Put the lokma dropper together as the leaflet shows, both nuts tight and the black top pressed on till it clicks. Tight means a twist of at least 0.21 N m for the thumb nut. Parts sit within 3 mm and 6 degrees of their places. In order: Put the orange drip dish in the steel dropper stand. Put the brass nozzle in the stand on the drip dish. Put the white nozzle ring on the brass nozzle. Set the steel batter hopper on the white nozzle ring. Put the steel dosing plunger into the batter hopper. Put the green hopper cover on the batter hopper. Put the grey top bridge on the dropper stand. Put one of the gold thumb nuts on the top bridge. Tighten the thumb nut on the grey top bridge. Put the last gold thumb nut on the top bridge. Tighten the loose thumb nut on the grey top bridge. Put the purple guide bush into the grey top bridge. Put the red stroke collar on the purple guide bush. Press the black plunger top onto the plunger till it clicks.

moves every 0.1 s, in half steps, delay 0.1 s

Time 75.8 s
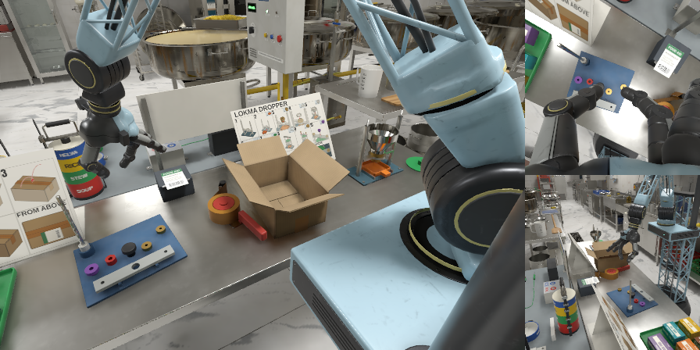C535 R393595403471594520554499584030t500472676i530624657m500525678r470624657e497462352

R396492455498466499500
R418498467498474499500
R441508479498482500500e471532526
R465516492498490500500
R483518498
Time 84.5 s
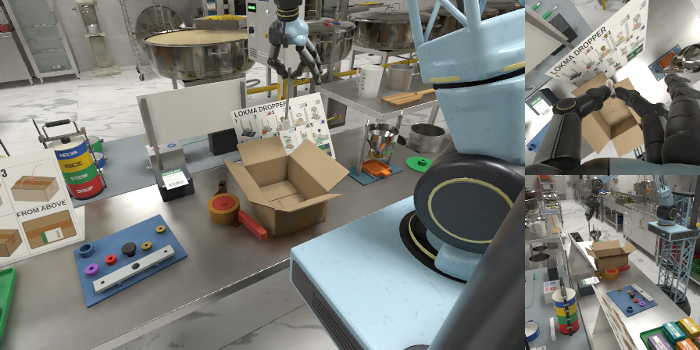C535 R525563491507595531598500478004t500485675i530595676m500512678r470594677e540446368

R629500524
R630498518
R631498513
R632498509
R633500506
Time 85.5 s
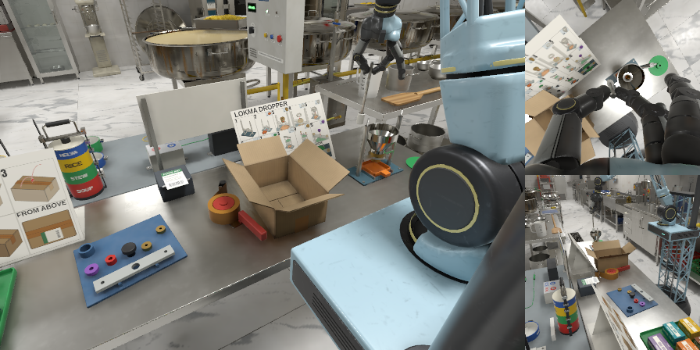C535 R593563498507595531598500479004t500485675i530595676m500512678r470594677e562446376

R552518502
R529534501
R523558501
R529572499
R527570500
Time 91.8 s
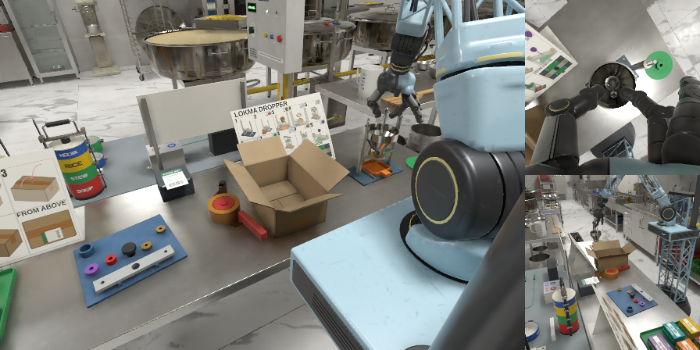C535 R608603498507595532598500479027t500474676i530619662m500524678r470615664e570458398

R500480500
R502462500t500498500m500502500
R512452499502502500500t500495500i500501499m500506500r500502499
R525454500502504500500t500491500i500501499m500509500
R543468500504506499500t500491500m500509500
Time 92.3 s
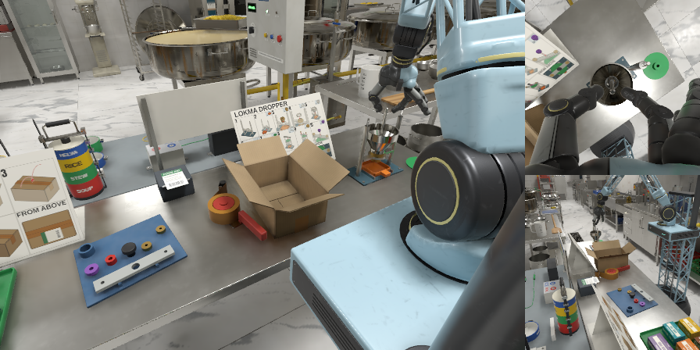C535 R609596498507594532598500478031t500472676i530624658m500526678r470624657e569455395

R557486498506508499500
R567502496506510499500
R576512492508512498500
R586528483510514498500
R593544475509516496500
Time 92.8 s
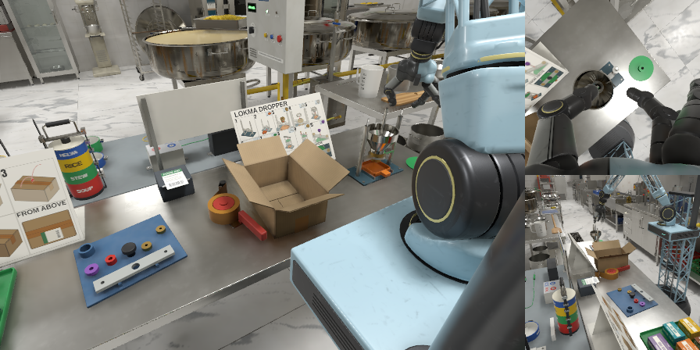C535 R627594496512592537595500469049t500463676i530624657m500535678r470625657e578455394

R585566479509514496500
R569580487507510496500
R560592492507510496500
R551598498508508498500
R544604502506508499500
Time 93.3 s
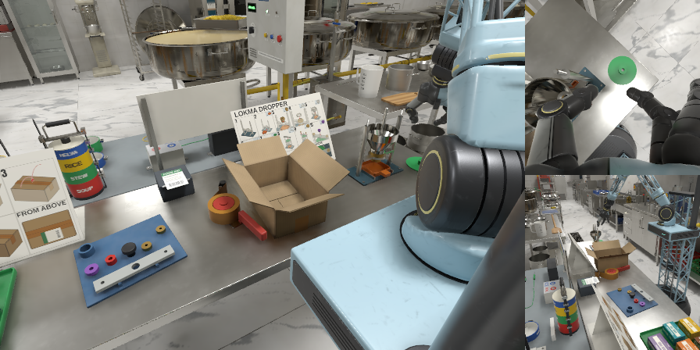C535 R647614492519589541591500459049t500463676i530625657m500535678r470625657e598464402

R542604504506508499500
R536600512505506497500
R530592520
R517578527
R509558527
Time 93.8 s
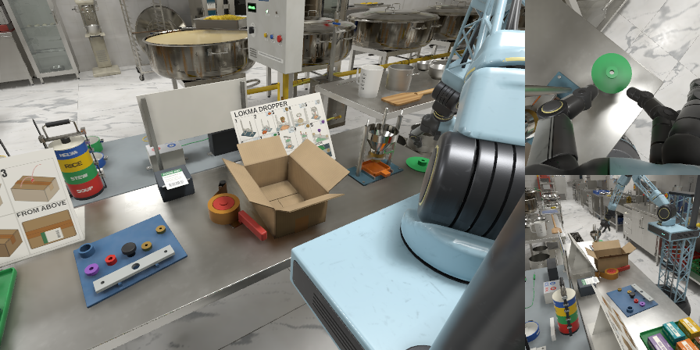C535 R657640495523588543589499454049t500463676i530625657m500535678r470625657e618482412

R507538519
R505524513
R502516510
R501510506
R501506504
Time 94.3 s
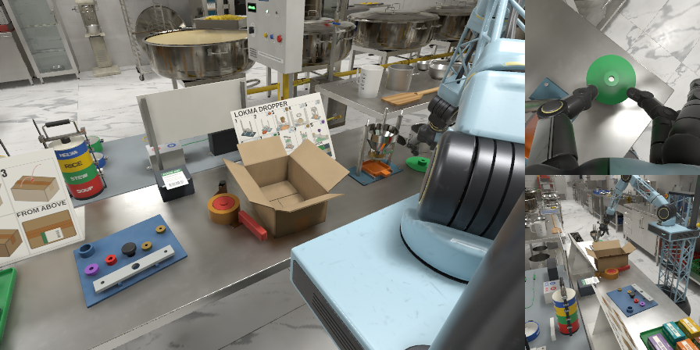C535 R659649499522587543589500454049t500463676i530625657m500535678r470625657e621488415

hold
hold
hold
hold
R502518510500500502500
R507534521
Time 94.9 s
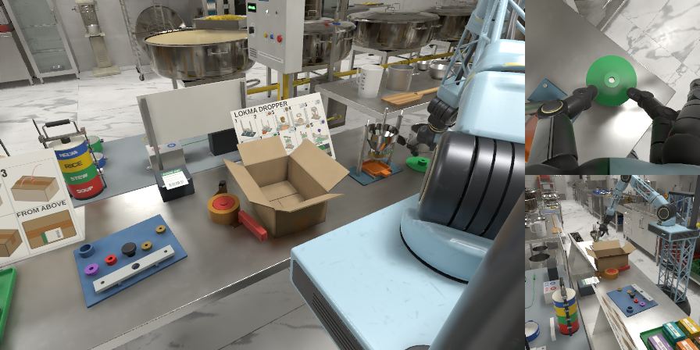C535 R659650500522587543589500454049t500463676i530625657m500535678r470625657e623490416

R510538522
R507532519
R506528515
R507526513
R504516507
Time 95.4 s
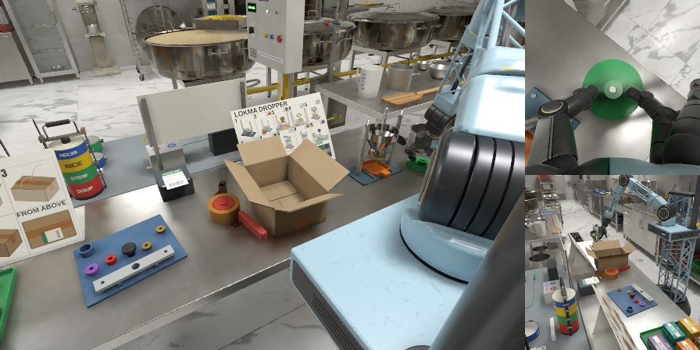C535 R661659505522588543589500454049t500463676i530625657m500535678r470625657e625499421

R500504502
Rt500503500m500497500
Rt500507500m500493500
Rt500510500m500490500
Rt500512500m500489500
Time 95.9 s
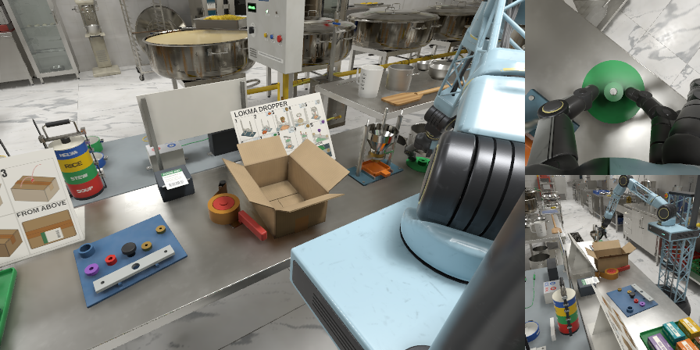C535 R661659506521587544589501455042t500466676i530625657m500531678r470625657e626499421

Rt500501500m500499500
Rt500503499i500497503m500493498r500498501
Rt500506497i500493506m500486495r500494505
Rt500510496i500493506m500482493r500493506
R500496500t500509497i500492506r500492506
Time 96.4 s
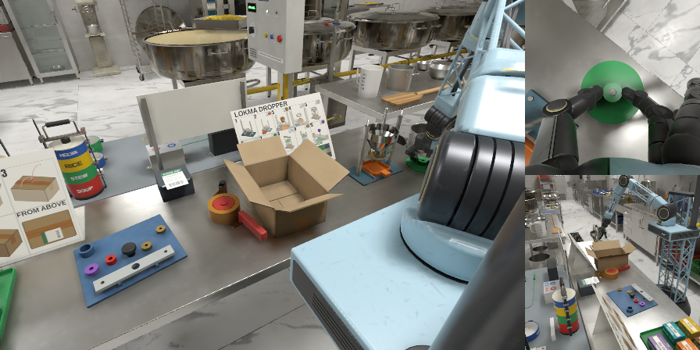C535 R662660506521587544589501454028t500473674i530619662m500524677r470620661e626499421

R498482499t500511497i500492506m500482494r500492506
R498472500t500509498i500492506m500485496r500492506
R500474500t500505499i500492505m500492498r500492505
R500482500i500492505m500493498r500492505
R500488500t500506498i500492505m500491497r500492505
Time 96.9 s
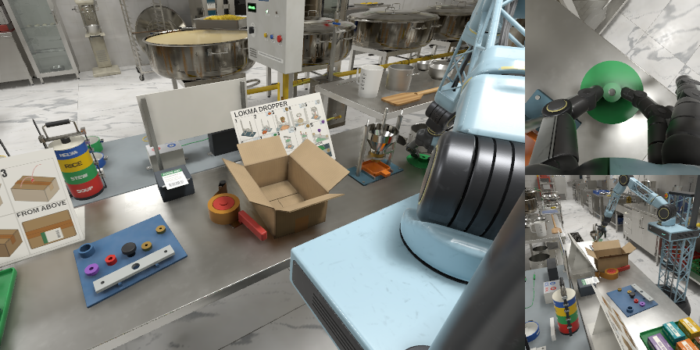C535 R661655506522587543589501454028t500472675i530607670m500524677r470607670e623495420

R500492498t500508498i500492505m500488496r500492505
R500496498t500509498i500493504m500486496
Rt500511497i500496502m500484495r500497501
Rt500512497m500482494
Ri500498500r500499500
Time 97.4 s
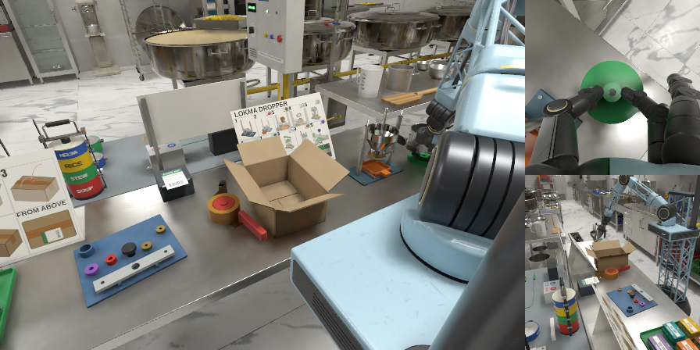C535 R661654506522587543589500454027t500473675i530598675m500524677r470599674e622495420

Rt500512496m500481493r500497501
Ri500497501r500496502
R498488499
R492468494
R481442482
R468418469
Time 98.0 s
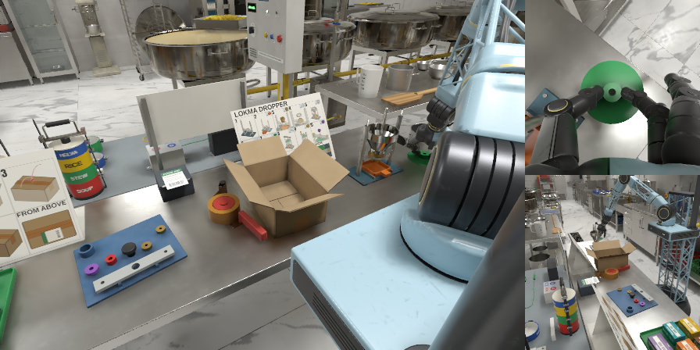C535 R660647504522587544589501454027t500473675i530595676m500524677r470595676e619489417

R457402461
R452392456
R450388455
R450386455498498500500
R448388455498496500500
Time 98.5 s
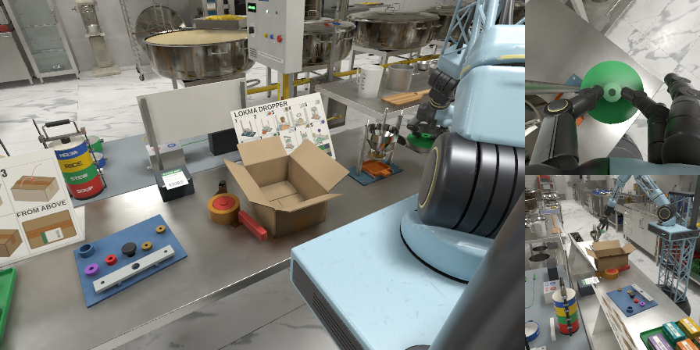C535 R648622494522587544589501455027t500473675i530595676m500524677r470595676e605470405

R446388456500494500500
R437394468500492500500
R425404490498492500500e415450439
R416424510498492500500e427466454
R419442524498492499500
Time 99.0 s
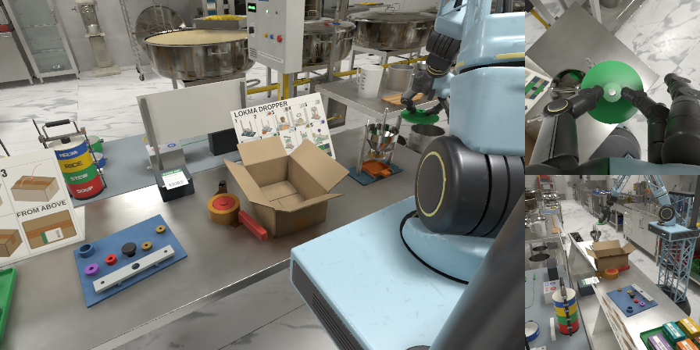C535 R629593487519587546592501461027t500473675i530595676m500524677r470595676e580449384

R422454534498490500500
R419458538500490500500
R432468533500492500500
R445480526500494500500
R463498517
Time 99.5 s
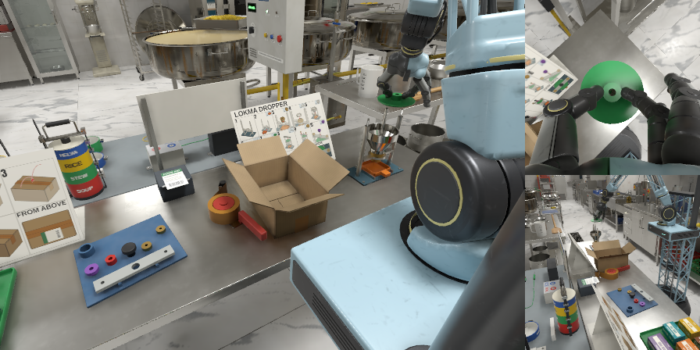C535 R612584495516587547595500467027t500473675i530595676m500524677r470595676e568448382

R482510511
R493514504
R500512500
R500508498
hold
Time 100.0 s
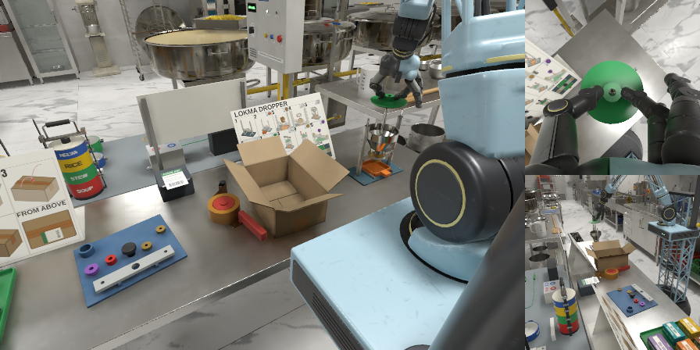C535 R608586497515587547595500468027t500473675i530595676m500524677r470595676e565449384

R500500500
hold
hold
hold
R500512500502498500500
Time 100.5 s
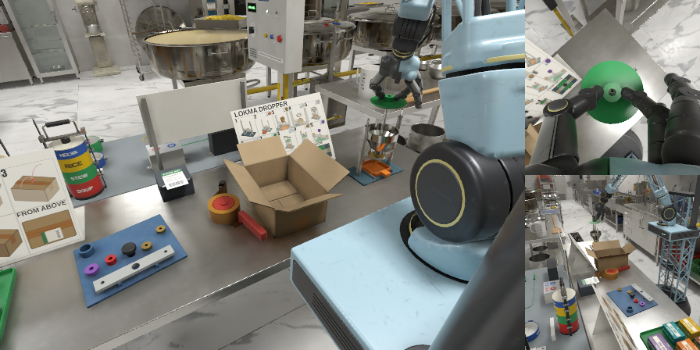C535 R608586497515587547595500468027t500473675i530595676m500524677r470595676e566449384

R502522501
R505524503500500498500
R500518502
R498520499
R501526498
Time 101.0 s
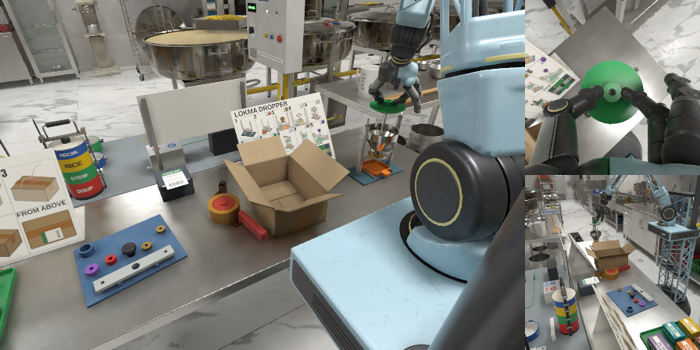C535 R608592498516587547595499469027t500473675i530595676m500524677r470595676e567451388

R502540500
R500550500
R498554499
R500554498
R502554500
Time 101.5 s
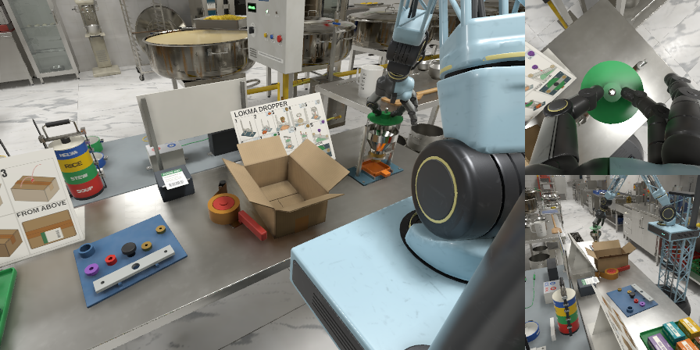C535 R608605497516587547595499469027t500473675i530595676m500524677r470595676e572456395

R500552500
R500538500
R500522498
R500508498
hold
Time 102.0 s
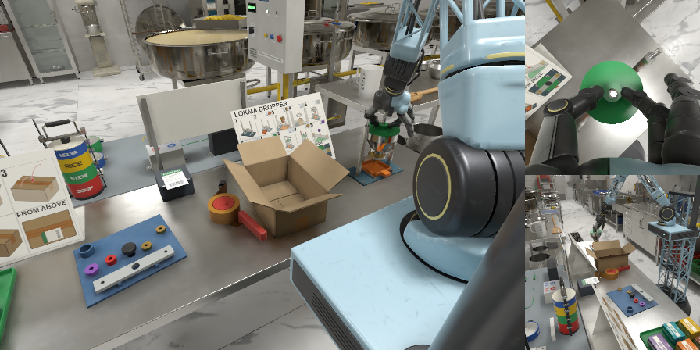C535 R608613497516587547595500469027t500473675i530595676m500524677r470595676e577459400

hold
hold
Rt500506498m500490497
Rt500499500m500499500
Rm500501500
Rt500499500
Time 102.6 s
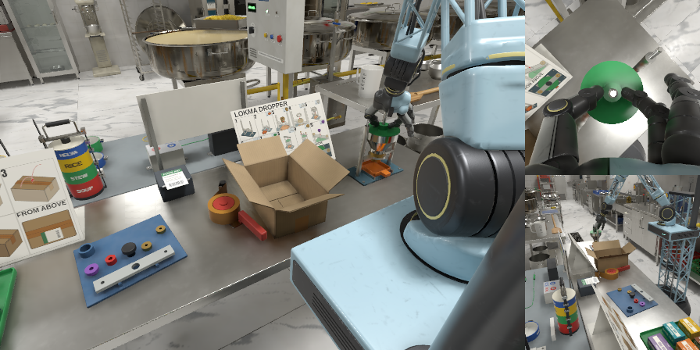C535 R608613497516587547595500469029t500473675i530595676m500525678r470595676e577459400

Rt500499500m500500499
Rt500498500m500501500
Rt500494500i500502499m500505500r500502499
Rt500490501i500515492m500508500r500515492
Rt500489501i500520489r500517491
Rt500490501i500520488m500505500r500516490
Rt500492501i500515489m500504501r500513491
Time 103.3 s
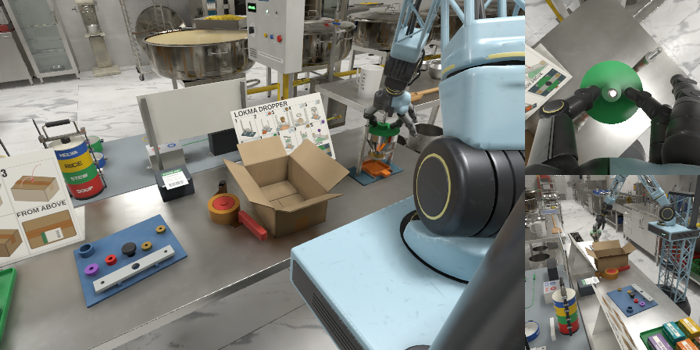C535 R608613497516587547595500469045t500464675i530611668m500533677r470610669e577459400

Rt500494501i500510492r500510492
R500494500t500497501i500506495m500501501r500510492
R500480500t500504500i500503497m500494499r500504496
R500468500t500511498i500498501m500485496r500497502
R500464498t500517496i500494505m500478493r500492506
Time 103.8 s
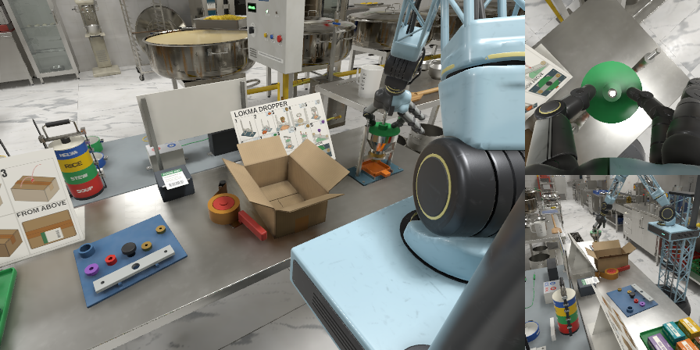C535 R608612498516587547595500469051t500460676i530622659m500534678r470623659e576459399

R500474500t500500501i500505495m500505501r500504497
R500488500t500497502i500508493m500512504r500506495
Rt500493502i500510491m500514504
Ri500508493
Ri500505496
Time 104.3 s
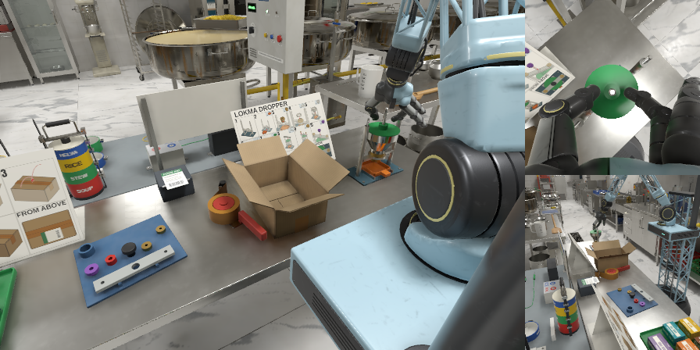C535 R608606497516587547595500469044t500465676i530621660m500532678r470624657e573456396

Rt500496501i500502498m500504501r500499501
Rt500483505i500492507m500516504r500491508
Rt500463505i500481514m500537504r500479515
Rt500452500i500476516m500543501r500475517
Rt500461496i500475514m500539496r500479512
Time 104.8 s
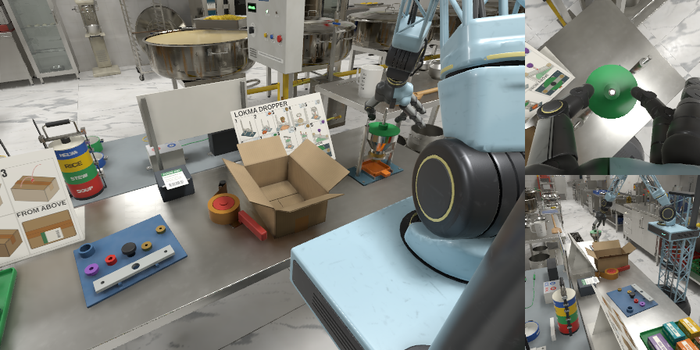C535 R608606497516587547595500469095t500441682i530612667m500559683r470611668e573456396

Rt500478495i500483508m500523495r500484507
Rt500488497
Rt500492497
Rt500495498
R490500494t500502499i500496500m500497500r500496500
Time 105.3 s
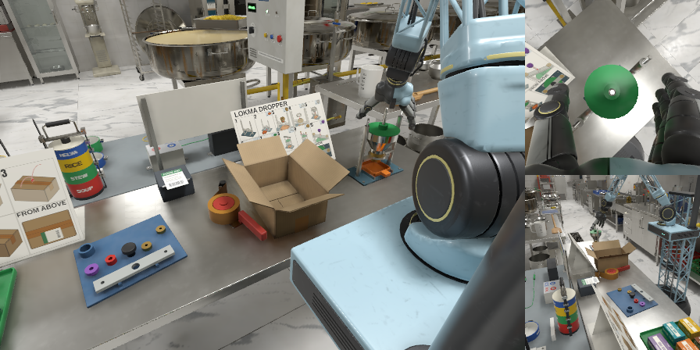C535 R608606497516587547595500469152t500408677i530591678m500589678r470590678e573456396

R471500484t500506499i500493500m500493500r500493500
R449500469t500509500i500491500m500490500r500490500
R429500456t500510500i500490500m500490500r500490500
R420500452t500510500i500490500m500490500r500490500
R423498455t500508500i500490500m500490500r500490500
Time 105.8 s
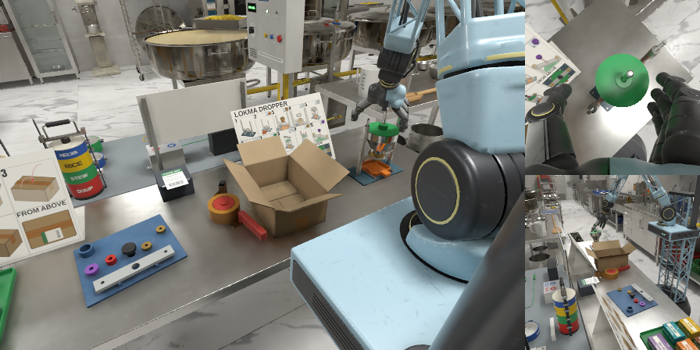C535 R596606490516587547595500469135t500419676i530578678m500577679r470578678e563453391

R428500460t500507499i500490499m500490499r500489500
R432502465t500506499i500489500m500489500r500489500
R435500469498500500500t500507499i500489500m500489500r500489500
R435500471496500501500t500508500i500489500m500489500r500489500
R436500473496500501500t500509500i500489500m500489500r500489500
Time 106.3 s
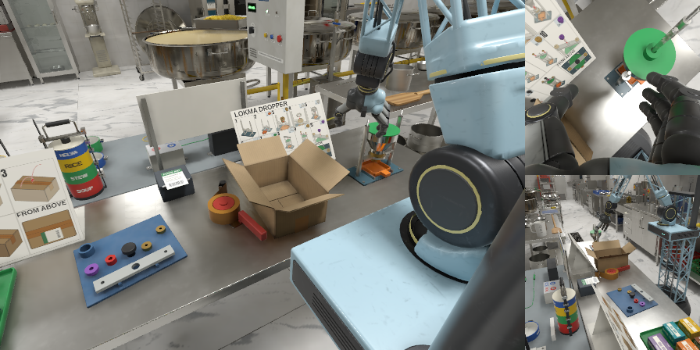C535 R579606481516587547595500469111t500428676i530563678m500562678r470563678e551451385

R434502475496500501500t500509500i500489500m500489500r500489500e444502475
R430502476496500501500t500510500i500488500m500489500r500489500e446502474
R424500475494500501500t500510500i500488500m500488500r500488500
R418500475494500501500t500510500i500488500m500488500r500488500
R409500473494496501500t500510500i500489500m500488500r500488500e453502468
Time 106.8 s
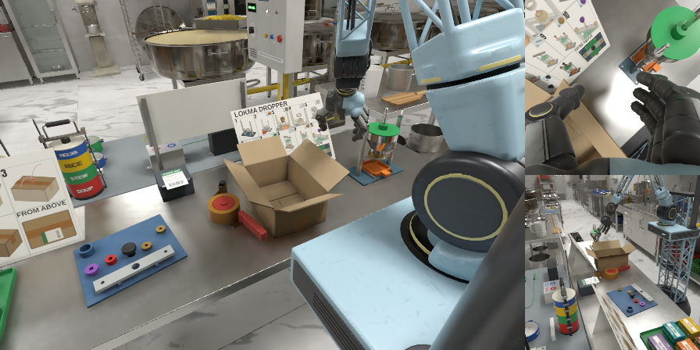C535 R558606474514589543595500469078t500442676i530544678m500544678r470544678e532452376

R395500468492492502500t500510500i500495500m500495500r500495500
R382500465494478501500t500511500i500495500m500495500r500495500
R375502461498460500500t500511500i500496500
R380502457500446500500t500512500
R383500451499442502500t500503500i500497500m500497500r500497500
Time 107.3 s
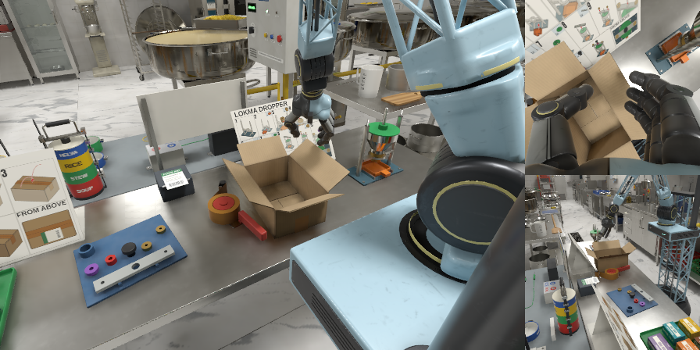C535 R528607465505591542599499490053t500457676i530534678m500534678r470534678e527450367

R388500437499440502500t500509498i500494499m500495499r500494499
R395498425499440502500t500502500i500501500m500501500r500501500
R401498415499440502500t500504500i500500499m500500499r500500499
R406500410498442500500t500500501i500503500m500503500r500503500
R407500407499442502500
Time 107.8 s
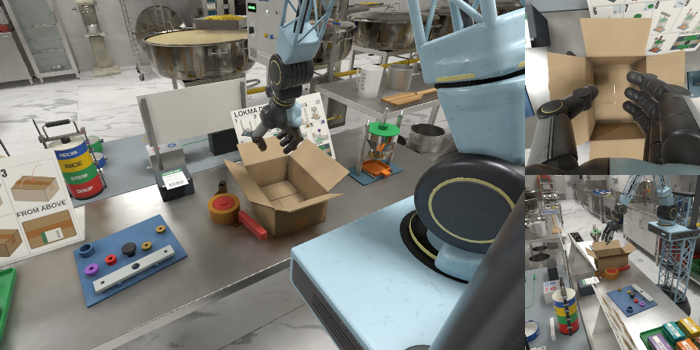C535 R502607449485591539593499538045t500464676i530532678m500532678r470532678e536446365

R409500405499440502500
R408502409499440502500
R404510410498440500500
R402518413496440501500
R403522417496440501500
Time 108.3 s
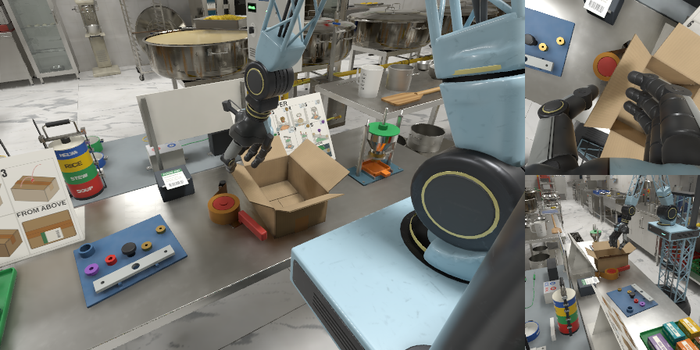C535 R473608422467591524556498583046t500464676i530533678m500534678r470533678e542446370

R403528423495442495500
R397536424493446487500
R396542427494448483500e427546545
R401546434497450480500e414552537
R402550438499450480500e404560530
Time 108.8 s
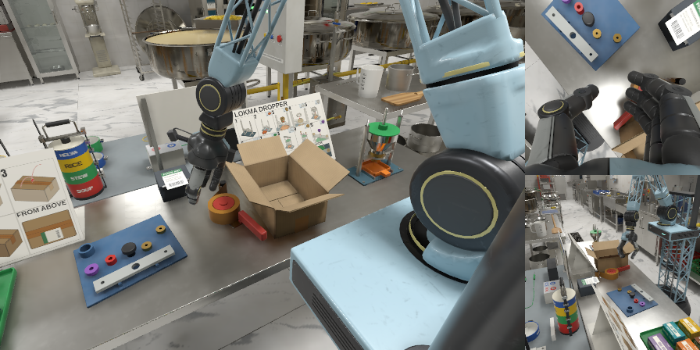C535 R449616403469595505513500599047t500464676i530533678m500534678r470533678e530454379

R398556437501450479500
R396560437503450481500
R398560438505450480500
R403558441508452482500
R412554445508456484500
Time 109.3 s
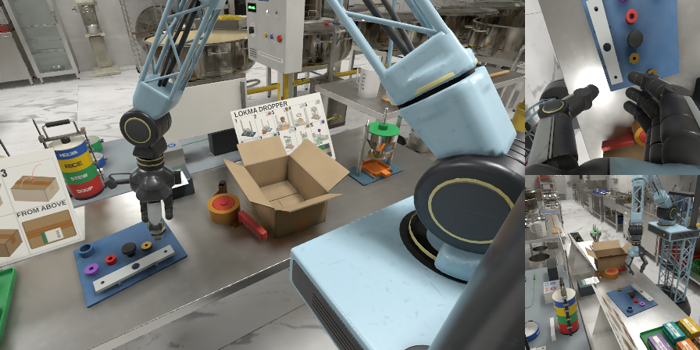C535 R420633385491600496462500593047t500464676i530533678m500534678r470533678e496477383

R432546457507466488500
R456538472507476494500e447548486
R476530485504486499500
R490524494
R497518497
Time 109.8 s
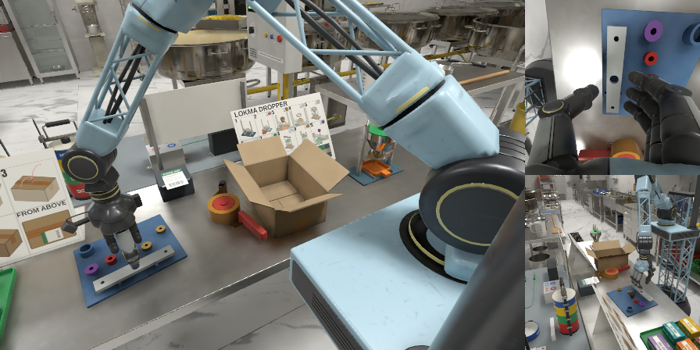C535 R406644377500600500442500581047t500464676i530533678m500534678r470533678e483488380

R500512500
R500508502
hold
hold
hold
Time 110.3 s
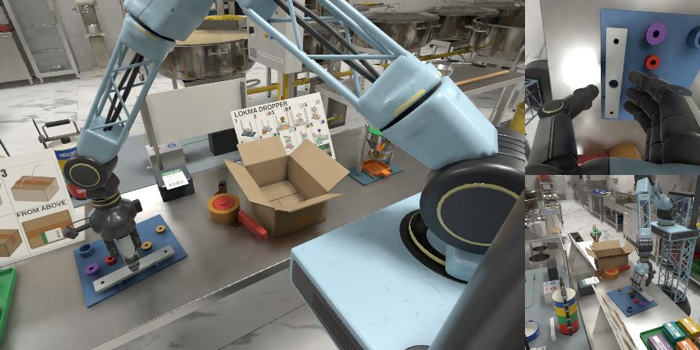C535 R406647377500600500441500581047t500464676i530533678m500534678r470533678e481490380

hold
R502516501501500498500
R503532503
R501544504
R499542506
R501536504
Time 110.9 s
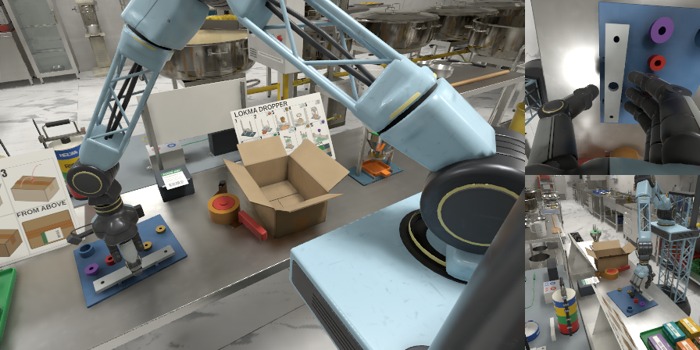C535 R406654378501600500441500581047t500464676i530533678m500534678r470533678e478495380

R500526502
R502514500
Rt500503500i500499501m500500501r500499501
Rt500506500i500496501m500497501r500496501
Rt500509500i500492500m500494501r500492500
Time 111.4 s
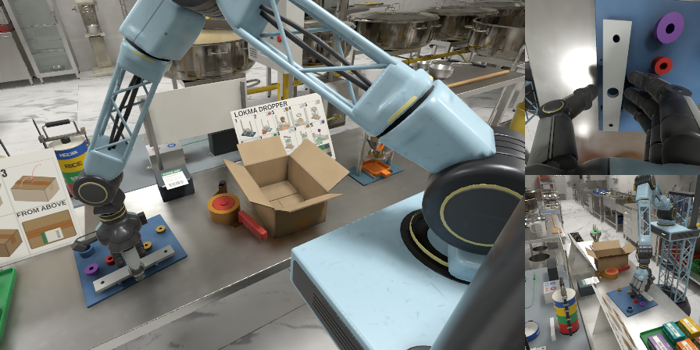C535 R406658378500600501441499581044t500464676i530534678m500531677r470533678e476497379

Ri500490500m500492501r500490500
Rt500506500i500494500m500503501r500494500
R501506504498502499500t500500499i500499500r500499500
Rt500510497i500497499m500497499r500497499
Rt500518494i500493497m500491498r500492497
